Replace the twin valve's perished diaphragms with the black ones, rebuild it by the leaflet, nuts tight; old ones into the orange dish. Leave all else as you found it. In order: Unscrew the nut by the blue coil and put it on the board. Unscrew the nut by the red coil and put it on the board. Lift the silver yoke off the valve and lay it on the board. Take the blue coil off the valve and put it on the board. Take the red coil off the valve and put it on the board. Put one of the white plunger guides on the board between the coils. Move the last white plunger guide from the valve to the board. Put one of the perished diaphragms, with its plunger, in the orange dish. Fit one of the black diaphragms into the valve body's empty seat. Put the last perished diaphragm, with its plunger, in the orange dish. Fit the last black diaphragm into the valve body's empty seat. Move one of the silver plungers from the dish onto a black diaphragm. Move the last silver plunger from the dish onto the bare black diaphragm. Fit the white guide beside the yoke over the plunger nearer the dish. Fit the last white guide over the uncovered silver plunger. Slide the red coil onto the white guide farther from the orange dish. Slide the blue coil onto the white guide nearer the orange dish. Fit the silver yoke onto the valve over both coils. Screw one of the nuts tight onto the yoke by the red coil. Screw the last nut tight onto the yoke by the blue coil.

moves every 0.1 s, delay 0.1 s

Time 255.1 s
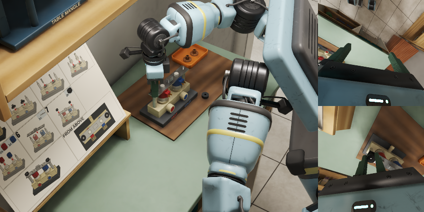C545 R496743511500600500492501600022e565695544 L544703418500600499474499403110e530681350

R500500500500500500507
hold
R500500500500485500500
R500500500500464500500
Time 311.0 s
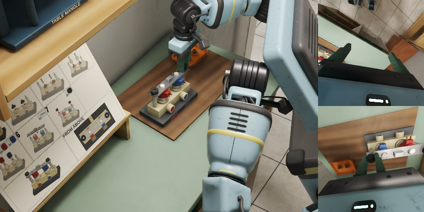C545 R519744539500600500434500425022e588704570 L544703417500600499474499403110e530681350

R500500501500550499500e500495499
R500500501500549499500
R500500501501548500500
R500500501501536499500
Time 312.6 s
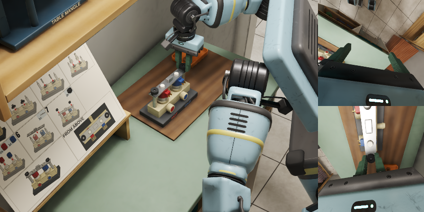C545 R519744539500600500414500550022e589702570 L544703417500600499474499403110e530681350

R500500501500507500500
R500500501500507500500
R500500501500507500500
R500500500500500500500
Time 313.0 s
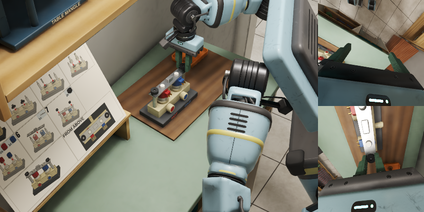C545 R519744539500600500418500557022e589702570 L544703417500600499474499403110e530681350

hold
hold
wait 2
R500500500500499500510
hold
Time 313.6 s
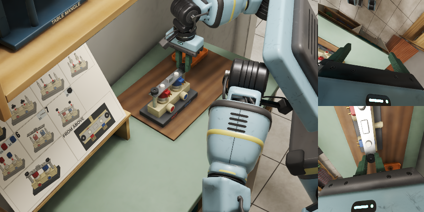C545 R519744539500600500418500557028e589702570 L544703418500600499474499403110e530681350

hold
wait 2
R500499500
R500496500
R500491500
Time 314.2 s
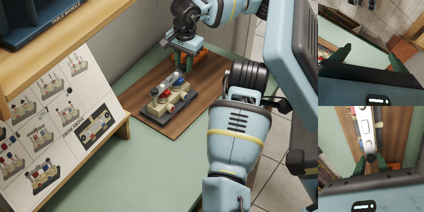C545 R519744540500600500418500557032e589702570 L544703418500600499474499403110e530681350

R500487500
R501485500500495500500
R502485499500488500500
R506485497500484500500
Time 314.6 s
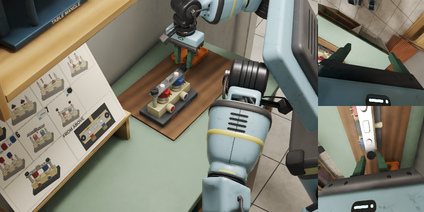C545 R520739540500600499416500554032e588700569 L544703418500600499474499403110e530681350

R510484494500483500540
R515484492500483500540
R519485491500483500540
R522487489500483500540
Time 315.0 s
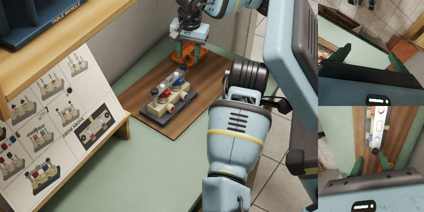C545 R525731537500600499404500529058e591697570 L544703418500600499474499403110e530681350

R524489488500483499540e510494504
R523491488501483499531
R521492490500483500500
R518494491500483500500
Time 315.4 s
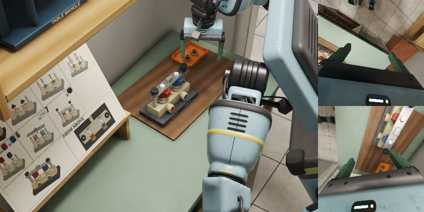C545 R533727532500600500400500506108e594696572 L544703418500600499474499403110e530681350

R515495492500484499500
R512497493500484499500
R510498494500483500500
R508498496500488500500
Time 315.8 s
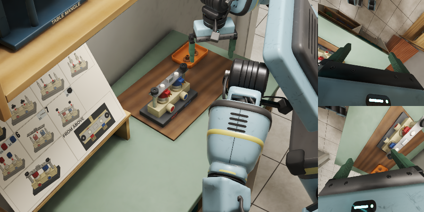C545 R540725528500600500402500481110e596696573 L544703418500600499474499403110e530681350

R505499498
R502499499
R501500499
hold
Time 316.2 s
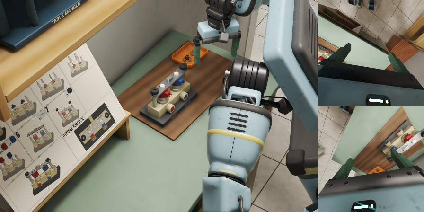C545 R543724527500600500404500471110e597696573 L544703418500600499474499403110e530681350

hold
hold
hold
hold
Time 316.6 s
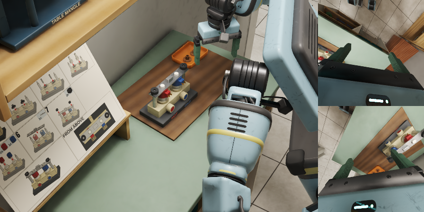C545 R543724527500600500404500471110e597696573 L544703418500600499474499403110e530681350

hold
hold
hold
hold
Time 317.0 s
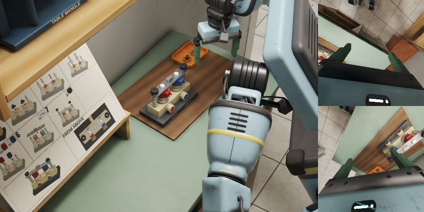C545 R543724527500600500404500471110e597696573 L544703418500600499474499403110e530681350

done
